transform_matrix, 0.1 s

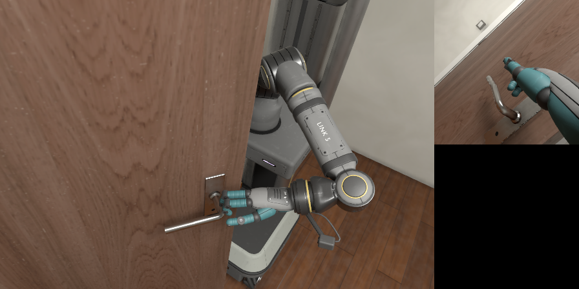R 530 200 1035, 29 -47 -83, 43 -71 55, 0, tips 54 80 67, 19 67 88, 4 71 93. Camera 848 347 1583, -59 -38 -71, -58 81 5
matrix: 0.854 0.433 0.289 0.530 0.520 -0.711 -0.473 0.200 0.000 0.554 -0.832 1.035; gripper: 0.000; thumb: 0.054 0.080 0.067; index: 0.019 0.067 0.088; middle: 0.004 0.071 0.093

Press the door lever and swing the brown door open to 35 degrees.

matrix: 0.805 0.489 0.335 0.499 0.593 -0.664 -0.455 0.258 0.000 0.565 -0.825 1.040; thumb: 0.054 0.080 0.068; middle: 0.004 0.070 0.093
